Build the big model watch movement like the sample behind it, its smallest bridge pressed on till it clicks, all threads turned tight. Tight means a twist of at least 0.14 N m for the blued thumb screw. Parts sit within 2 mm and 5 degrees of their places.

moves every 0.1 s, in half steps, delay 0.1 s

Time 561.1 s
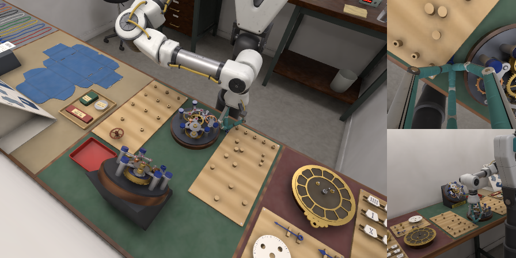C552 R547665384500600500408500540000t500496699i505504699m495504700e463587412

R500504507500488500500
R502502509500480500500t500505498i493496497m507496497
R503502513501472502500t500509496i488493495m512493495
R501502514501464502500m512492495
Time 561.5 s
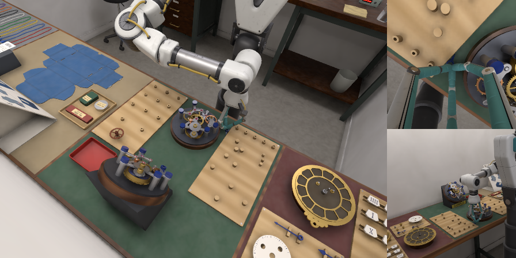C552 R547666385500600499406500534000t500496699i505504699m495504699e462587412

R502502516500460500500t500509497
R502500519500456500500i489493496
R500500520500454500500i490493496m510493495
R500502520501454502500t500508498i491494497m509494496
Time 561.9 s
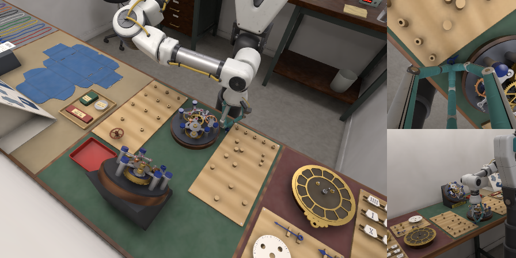C552 R546666387500600499401500513000t500496699i505504699m496504699e462585411

R502500519500454500500t500509498i489493496m511492496
R502500519500454500500t500510497i488492495m512492495
R502498516500462500500t500510496
R501500512500474500500
